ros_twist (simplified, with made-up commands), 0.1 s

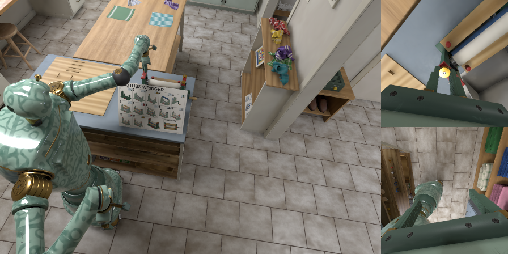R 341 -331 273, 0 0 -100, 0 -100 0, 110. L 474 576 205, -2 0 -100, 36 -93 -1, 23. Base. Camera 561 -538 1219, 14 53 -84, 99 -12 9

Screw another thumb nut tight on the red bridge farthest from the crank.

right_twist: {linear: {x: 0.000, y: 0.000, z: 0.000}, angular: {x: 0.00, y: 0.00, z: 0.00}}
right_gripper: {position: 0.110}
left_twist: {linear: {x: 0.000, y: 0.000, z: 0.000}, angular: {x: 0.01, y: 0.00, z: -0.76}}
left_gripper: {position: 0.000}
cmd_vel: {linear: {x: 0.000, y: 0.000}, angular: {z: 0.00}}
